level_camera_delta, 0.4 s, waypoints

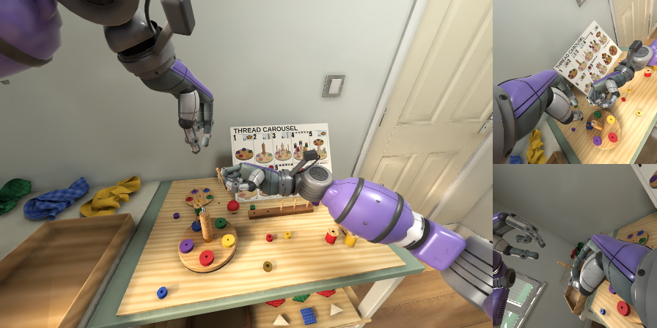R -56 210 292, -80 -4 -59, -60 3 80, 0, tips 18 38 106, 19 54 107, 7 44 64, -10 42 57. L -87 114 292, 0 100 -1, -30 -1 -95, 6, tips 15 -31 124, 15 -62 125, 6 -44 74, -10 -40 66. Base. Head -8 29. Camera 460, 0 48 88, 100 0 0

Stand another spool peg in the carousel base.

R495492497490497514500t500501498i501497499m500500500r500500500 L529510501500500500501t500500499i500499500m500500500r500500500 B500500500
